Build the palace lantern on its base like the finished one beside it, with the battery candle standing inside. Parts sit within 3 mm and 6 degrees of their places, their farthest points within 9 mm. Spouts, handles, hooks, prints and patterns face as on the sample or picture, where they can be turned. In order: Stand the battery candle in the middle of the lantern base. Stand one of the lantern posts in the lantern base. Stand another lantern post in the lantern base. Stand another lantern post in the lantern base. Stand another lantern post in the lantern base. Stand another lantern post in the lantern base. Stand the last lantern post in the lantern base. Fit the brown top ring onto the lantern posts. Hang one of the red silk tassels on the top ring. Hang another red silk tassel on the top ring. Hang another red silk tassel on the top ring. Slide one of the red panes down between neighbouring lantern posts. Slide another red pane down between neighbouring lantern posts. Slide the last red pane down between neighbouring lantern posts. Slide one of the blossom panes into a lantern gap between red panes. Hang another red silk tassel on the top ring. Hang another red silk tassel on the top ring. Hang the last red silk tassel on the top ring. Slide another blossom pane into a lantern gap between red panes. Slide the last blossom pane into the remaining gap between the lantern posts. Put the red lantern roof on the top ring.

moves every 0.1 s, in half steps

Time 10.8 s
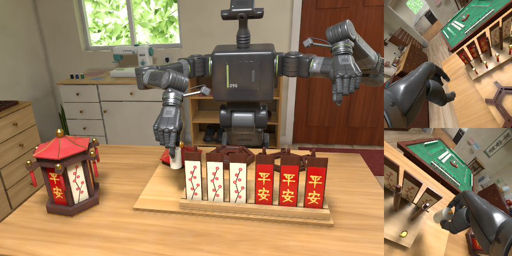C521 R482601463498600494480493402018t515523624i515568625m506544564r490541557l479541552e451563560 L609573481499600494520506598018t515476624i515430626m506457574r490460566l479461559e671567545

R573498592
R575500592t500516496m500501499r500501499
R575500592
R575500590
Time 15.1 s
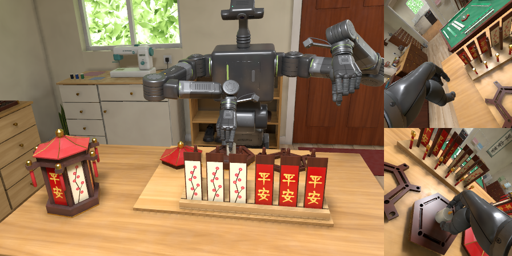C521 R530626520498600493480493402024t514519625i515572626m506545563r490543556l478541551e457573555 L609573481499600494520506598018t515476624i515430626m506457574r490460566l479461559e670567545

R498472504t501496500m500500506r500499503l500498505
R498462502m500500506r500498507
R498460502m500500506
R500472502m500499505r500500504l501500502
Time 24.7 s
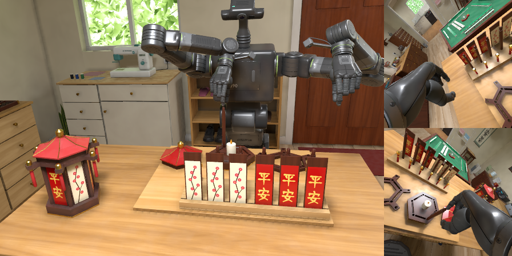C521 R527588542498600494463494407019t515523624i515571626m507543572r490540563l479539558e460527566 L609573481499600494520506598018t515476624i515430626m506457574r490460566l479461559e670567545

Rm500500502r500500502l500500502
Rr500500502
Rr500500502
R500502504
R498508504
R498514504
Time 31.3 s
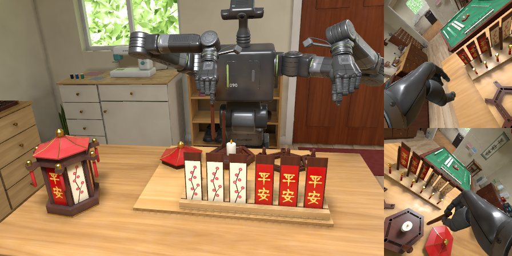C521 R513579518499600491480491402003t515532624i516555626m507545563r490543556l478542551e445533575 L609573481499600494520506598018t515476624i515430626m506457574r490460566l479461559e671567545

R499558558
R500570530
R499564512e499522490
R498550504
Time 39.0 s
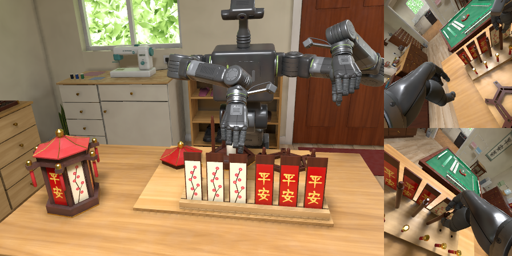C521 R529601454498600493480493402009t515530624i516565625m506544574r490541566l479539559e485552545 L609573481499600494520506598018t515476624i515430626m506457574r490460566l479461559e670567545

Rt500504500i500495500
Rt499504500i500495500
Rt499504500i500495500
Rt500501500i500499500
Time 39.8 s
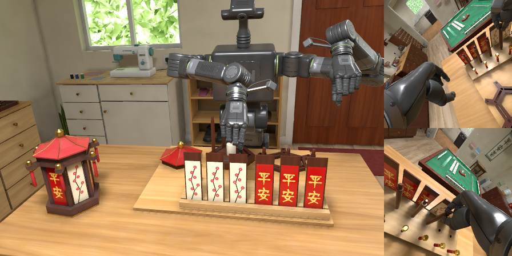C521 R529596455499600493480492402002t515535624i516559625m506544572r491541563l479539557e485551545 L609573481499600494520506598018t515476624i515430626m506457574r490460566l479461559e670567545

R497418520i502486495m500500497r499500497l501501498
R492408538m500500497r500500497l501501498
R487410557m500500497r500500497l500500498
R480436581m500500497r500501497l500500498
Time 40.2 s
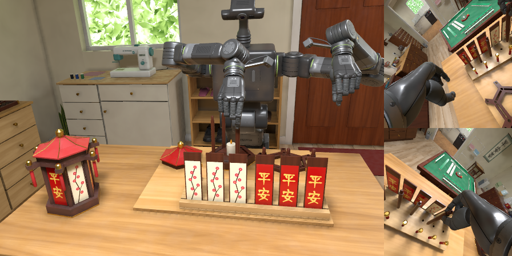C521 R528579463498600492480492402002t515535624i516559625m506544568r490541560l479540554e480541549 L609573481499600494520506598018t515476624i515430626m506457574r490460566l479461559e670567545

R477468601
R474490613m500500497r500501497l500501498
R474498617
R476500615m500500497r500501498l500501498e435478547
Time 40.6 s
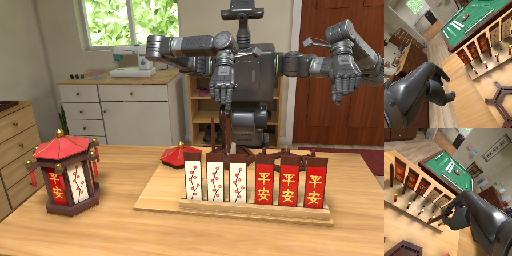C521 R523577485498600491480491402002t515535624i516559625m506544565r490542557l478541552e464536558 L608573481499600494520506598018t515476624i515430626m506457574r490460566l479461559e670567545

R476504611
R477518603
R479538589
R487560559
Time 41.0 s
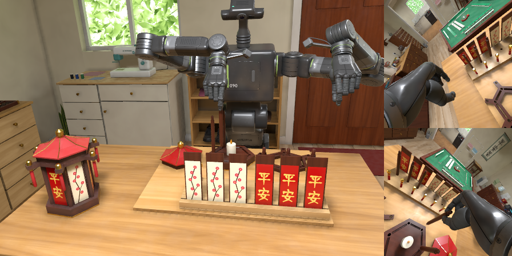C521 R519582505498600491480491402002t515535624i516559625m506544563r490542556l478541551e453534566 L609573481499600494520506598018t515476624i515430626m506457574r490460566l479461559e671567545

R492570530
R497564510t501509498i501490497m500501499r499501499
R500548504t501506499i501494498m500501500r500501500
R500526504m500500501r500500501l500500501
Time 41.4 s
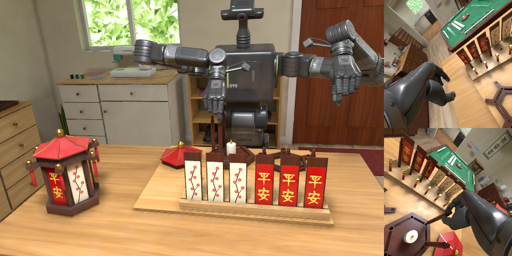C521 R519594507498600492480492402003t515534625i516559625m507545563r490543556l478542551e451539565 L609573481499600494520506598018t515476624i515430626m506457574r490460566l479461559e670567545

hold
Rt501507498m500499501
hold
hold
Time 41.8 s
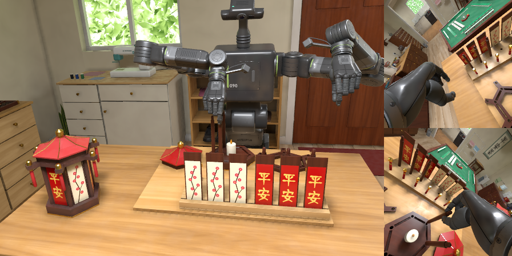C521 R519594507498600492480492402002t516534625i516559625m507544564r490543557l478542552e451540565 L609573481499600494520506598018t515476624i515430626m506457574r490460566l479461559e671567545

R498500502502500500500
R498502502
R500502502504500500500
R500502502
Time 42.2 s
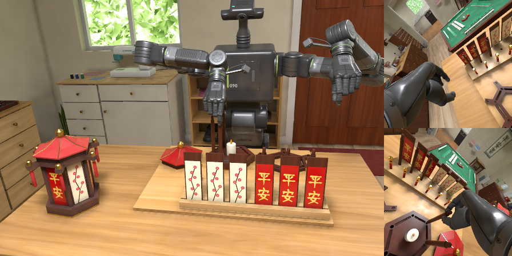C521 R519595507498600495480494402002t516534625i516559625m507544564r490543557l478542552e451540565 L609573481499600494520506598018t515476624i515430626m506457574r490460566l479461559e670567545

R500504502
R498506504
R498506504
R498506502
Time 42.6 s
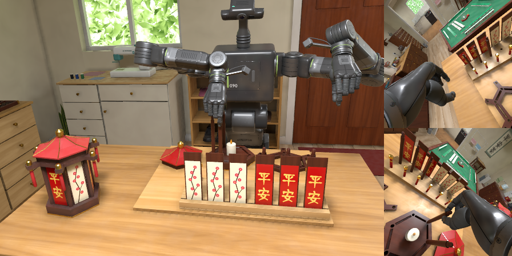C521 R519596507498600495480495402002t516534625i516559625m507544564r490543557l478542552e451541564 L609573481499600494520506598018t515476624i515430626m506457574r490460566l479461559e670567545

R498508502
R498506502
hold
R498502502t500508498i501492498r500500501
Rt500509497i501491497m500501500r499500500l501500500
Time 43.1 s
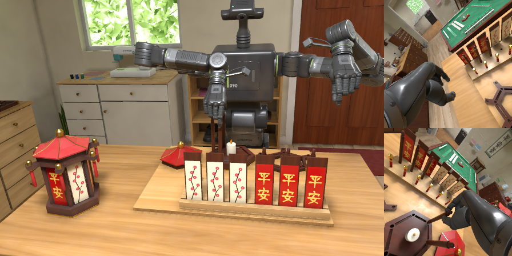C521 R519597507498600495480494402002t515535624i516559625m507544564r490542557l478542552e451542564 L609573481499600494520506598018t515476624i515430626m506457574r490460566l479461559e670567545

Rt501511497i502489497m500501499r500500499
Rt501508497i501491497
Rt500503499i500497499m500499500r501500500l499500500
R500500504t500499500i500501500r500500501
R500498504t500499500i500502500
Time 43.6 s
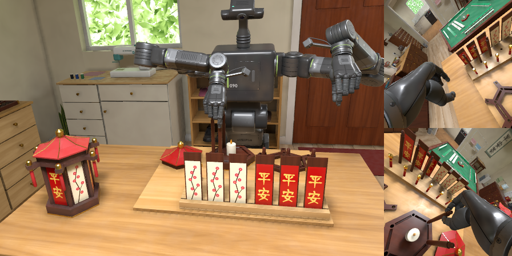C521 R519598507498600495480495402004t515534624i516561626m507544564r490542557l477541552e451542564 L609573481499600494520506598018t515476624i515430626m506457574r490460566l479461559e670567545

R498494504t500498500i500502500
R498480502t500497500i499502500l501500500
R498464504t500494500i499505500m500500502r500500501l501500501
R499452510t500491500i499508500r500500502l500500503
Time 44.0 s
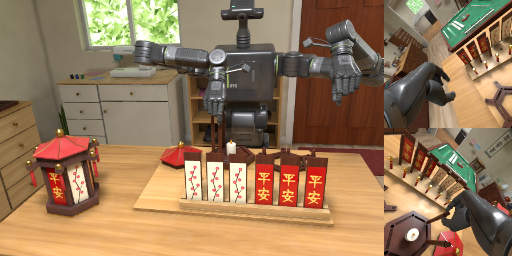C521 R519593507498600495480495402010t515529624i515565626m507544565r490542558l478541552e451540565 L609573481499600494520506598018t515476624i515430626m506457574r490460566l479461559e670567545

R501450518i500507500m500500507r500497504l501498504
R503468528m500500505r500497504l500499503
R500488532498500500500r500498504l501498503
R499500524m500500502l501499503
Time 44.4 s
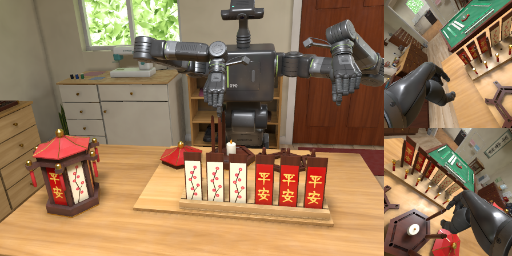C521 R519588512498600494480494402019t515524624i515570626m507544570r490539563l478539557e450537567 L609573481499600494520506598018t515476624i515430626m506457574r490460566l479461559e671567545

Rr500500502
Rm500500502r500500502l500500502
Rm499500502
R500500502m499500502r500501501l500500501
R500502502m500500502e502496500
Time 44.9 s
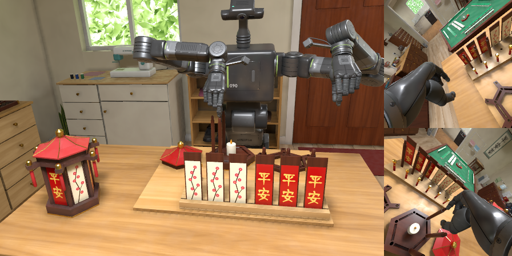C521 R519588512498600494480494402019t515523624i515571626m506543573r490540566l478539559e450537567 L609573481499600494520506598018t515476624i515430626m506457574r490460566l479461559e670567545

R500506502e504498498
R500512504e500502498
R498520504
R498526506
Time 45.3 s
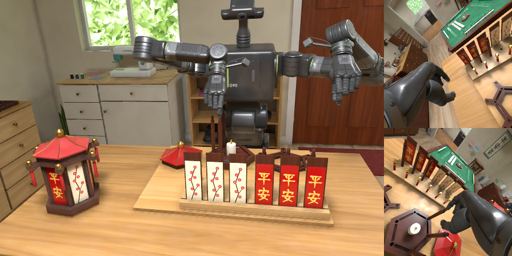C521 R520590512498600493480493402018t515523624i515570625m507543574r490540566l478539560e450537567 L609573481499600494520506598018t515476624i515430626m506457574r490460566l479461559e671567545

R498530506
R500534506
R498534504
hold
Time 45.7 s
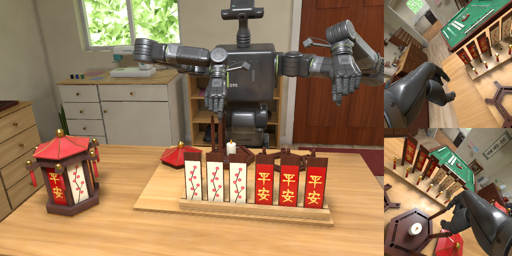C521 R520593513498600492480491402018t515523624i515570625m507543574r490540566l478539560e450539566 L609573481499600494520506598018t515476624i515430626m506457574r490460566l479461559e671567545

R496520504
hold
Ri500501501
R496516504 L494498498
R496498504 L483502483
R494474504 L470506464
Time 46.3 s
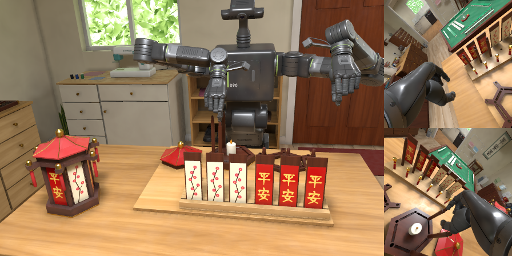C521 R520593513498600492480492402019t515523624i515571626m507543574r490540566l478539560e450538566 L608573480499600494520506598018t515476624i515430626m506457574r490460566l479461559e669567544

R478448501 L451512441
R456432502 L438514427
R424444502 L428518418498500500500e429498444
R400462503 L424518416
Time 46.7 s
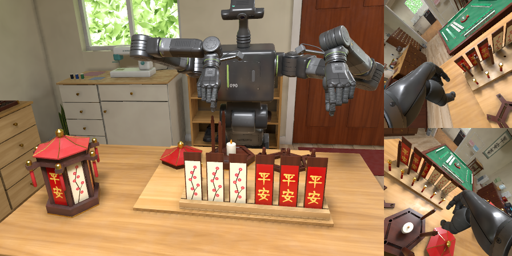C521 R512582513498600494480494402019t515523624i515571626m507543574r490540566l478539560e444536573 L596577466499600495520506598018t515476624i515430626m506457574r490460566l479461559e657567533

R386474502 L424518414
R384476502e438522579 L428522414
R384476502e446524577 L442538427496500500500
R388476502e456522572 L457552448
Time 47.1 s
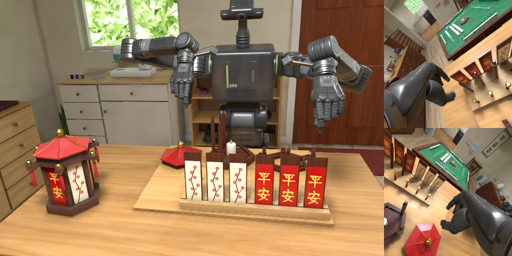C521 R488578513499600494480494402019t515523624i515571626m507543574r490540566l478539560e432540589 L582582448499600494520506598018t515476624i515430626m506457574r490460566l479461559e641567525

R390474502 L477554473
R390474500 L494544492498500502500
R394476500 L502526500
R404482501
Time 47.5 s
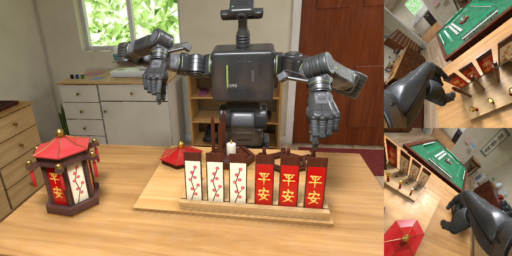C521 R465573513499600494480494402019t515523624i515571626m507543574r490540566l478539560e425546602 L579592445499600493520507598018t515476624i515430626m506457574r490460566l479461559e638572524

R430494502 L502500502
R458508502
R484508501
R496502500
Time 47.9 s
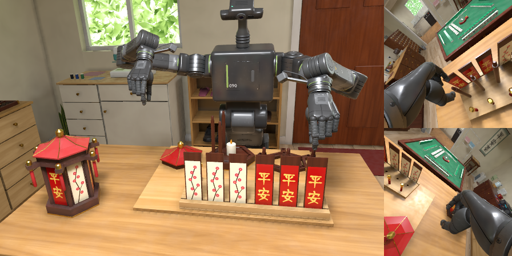C521 R454574513499600494480494402019t515523624i515571626m507543574r490540566l478539560e423549606 L579592445498600493520507598018t515476624i515430626m506457574r490460566l479461559e639572524

hold
hold
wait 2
R504498502 L504498502
L506498500
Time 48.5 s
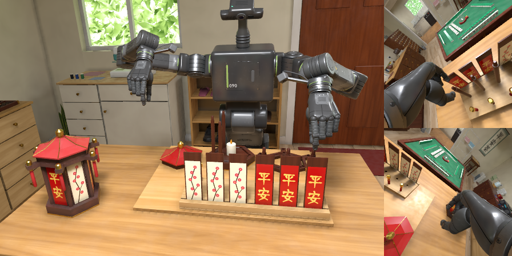C521 R454574513498600494480494402019t515523624i515571626m507543574r490540566l478539560e423549606 L579592445498600493520507598018t515476624i515430626m506457574r490460566l479461559e639572524

R504496502
hold
hold
hold
L500520502t500496500i500506499
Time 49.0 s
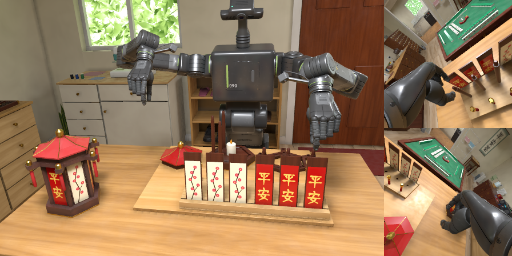C521 R454573513498600494480494402019t515523624i515571626m507543574r490540566l478539560e423549606 L579592445498600493520507598018t515476624i515430626m506457574r490460566l479461559e639572524

L500540502
L500548502t500496500i500505500
L500538502t500497500i500503500
L500522502t500497500i500504500
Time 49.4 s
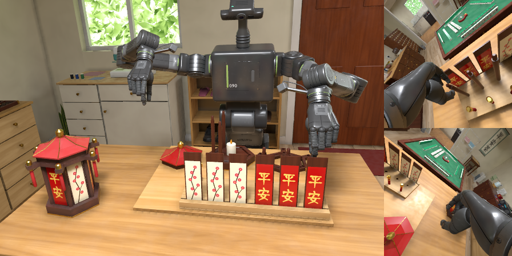C521 R455573513498600494480494402019t515523624i515571626m507543574r490540566l478539560e423549606 L579600444498600493520507598010t515472624i516436625m506457574r490460566l479461559e640576525

Lt500497500i500504500
L502498502t500497500i500504500
R502498502 Lt499497500i500504500
Lt499497500i500505500
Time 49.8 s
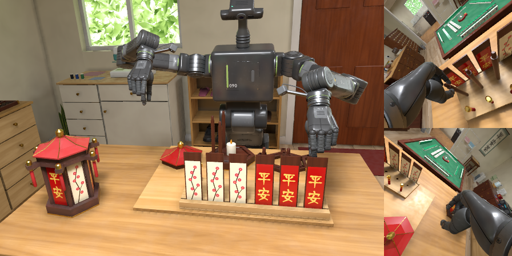C521 R454573513498600494480494402019t515523624i515571626m507543574r490540566l478539560e423549606 L579602445498600493520507598005t515468624i516440625m506457574r490460566l479461559e640577525

L502494502t500496500i501505500
L502478502t501498499i501503499r500500499
L500458502t501493498i501506497m500500498r500500498l500500499
L498436506t501490497i501509496m500500497r500500497l501500497e492464494
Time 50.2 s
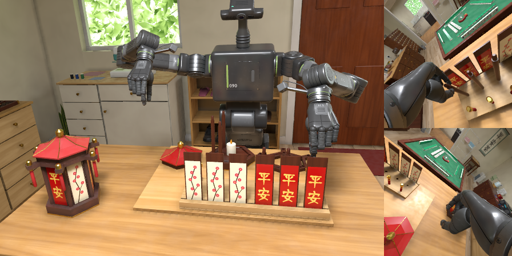C521 R455573513498600494480494402019t515523624i515571626m507543574r490540566l478539560e423549606 L579598445498600493520507598003t515467624i516443625m506457574r490460566l479461559e639575525

L495422516m500500497r500500497
L490410532t501489497i501509497m500500497r500500497l501499497
L481410549m500500497r500500497
L472432571i502510497m500500497r500500497l500500498
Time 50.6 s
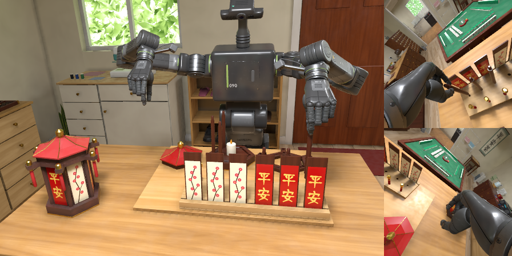C521 R455573513498600494480494402019t515523624i515571626m507543574r490540566l478539560e423549606 L577581450498600493520508598002t515466624i516443625m507456570r490460562l479460555e638567524

L463464588m500500497r500500497l500500498
L459486600t502488496i502512496m500500497l500500498
L458494604t502487495i502513495m500500497r500499497l500499498e506496502
L458498606t502486495m500500497l500499498e500494500
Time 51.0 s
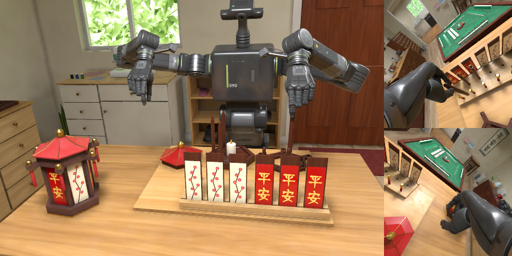C521 R454573513498600494480494402019t515523624i515571626m507543574r490540566l478539560e423549606 L569576469498600492520508598001t515466624i516443625m507456566r490460558l479460553e640566524

L456498606t502486496m500500497
L456500606m500499498r500499499l500499499
L456500604e478480493
L456498604e480454495
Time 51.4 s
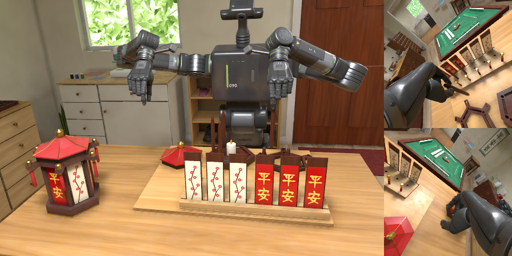C521 R454574513498600494480494402019t515523624i515571626m507543574r490540566l478539560e423549606 L560576490498600492520508598002t515466624i517443625m507455563r490459557l478458551e637564523

L456498606m500500499r499499499e482432499
L458498606e476420503
L458498604e470410506
L456500604e459404512
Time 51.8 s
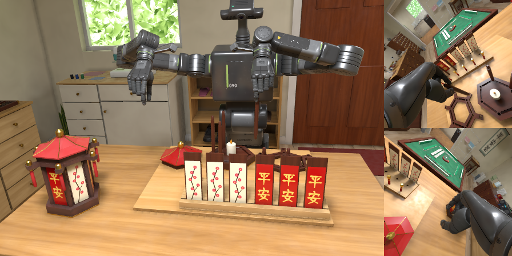C521 R454573513498600494480494402019t515523624i515571626m507543574r490540566l478539560e423549606 L551576512499600492520508598002t515466624i517443625m507455563r490458556l478458551e632548524

L459502600e453404518
L463518592e445426515
L472538577e446466503
L483558547
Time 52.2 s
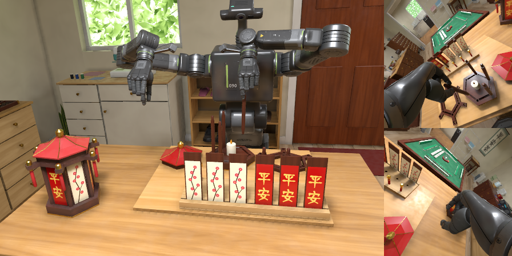C521 R454573513499600494480494402019t515523624i515571626m507543574r490540566l478539560e423549606 L543580530499600492520508598002t515466624i517443625m507455563r490458556l478458551e621534526

L493566522
L500560506
L502544504
L502522502
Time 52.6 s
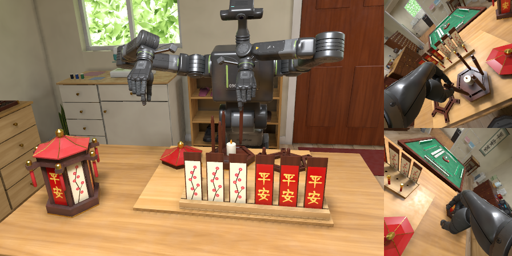C521 R455574513498600494480494402019t515523624i515571626m507543574r490540566l478539560e423549606 L542593533499600493520507598002t515466624i517443625m507455563r490458556l478458551e617539524

hold
L502498502
Lt503486495r500499500
hold
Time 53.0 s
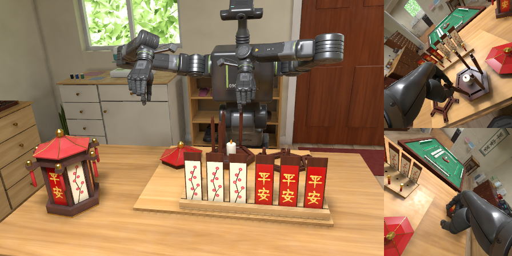C521 R454573513498600494480494402019t515523624i515571626m507543574r490540566l478539560e423549606 L542594533499600493520507598002t515466624i517443625m507455563r490458556l478458551e617540523

L502500500502500498500
L502504500
L500506500502500498500
L500506502502500496500
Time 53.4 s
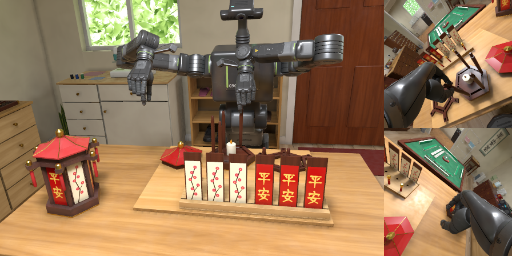C521 R454573513498600494480494402019t515523624i515571626m507543574r490540566l478539560e423549606 L541595533500600494520506598001t516466624i517443625m507455563r490457556l478458551e616540523

L500504502
L502504502
L502506500
L504508502
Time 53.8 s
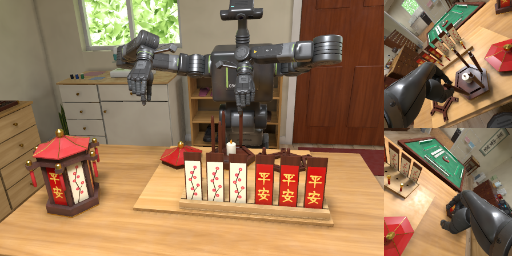C521 R454573513498600494480494402019t515523624i515571626m507543574r490540566l478539560e423549606 L541596533501600495520505598001t516466624i517443625m507455563r490457556l478458551e615541523

L504508502
L502506502
hold
hold
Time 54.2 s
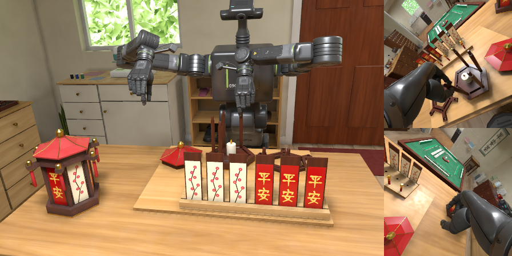C521 R454573513498600494480494402019t515523624i515571626m507543574r490540566l478539560e423549606 L541597533501600495520505598001t516466624i517443625m507455563r490457556l478458551e615542523

hold
Lt501493498i500507498
Lt500499500i500501500
L504498502t500501500i500499500
L504494502t500502500i500499500
